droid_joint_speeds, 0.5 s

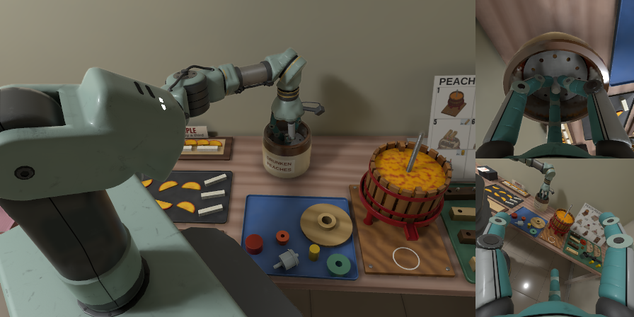R joints 5 62 46 125 -85 97 -132, 341 -318 1214, 47 82 -33, 84 -52 -11, 142, tips 0 -82 147, 71 41 147, -71 41 147. L joints 77 39 -80 54 -131 103 -135, 614 381 886, -1 -1 -100, -45 -89 2, 9, tips 0 14 146, 10 -5 146, -11 -6 146. Torso joints 388. Base. Camera 38 -217 1606, 39 60 -70, 79 -60 -7

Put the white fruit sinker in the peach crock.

[0.00, 0.00, 0.00, 0.00, 0.00, 0.00, 0.00, 0.00, 0.000, 0.000, 0.000, 0.000, 0.000, 0.000, 0.000, 0.000, 0.000, 0.00, 0.00, 0.00, 0.00, 0.00, 0.00, 0.00, 0.89, 0.000, 0.028, 0.011, 0.031, -0.017, 0.016, -0.029, -0.019, 0.015, 0.000, 0.000, 0.000, 0.000]
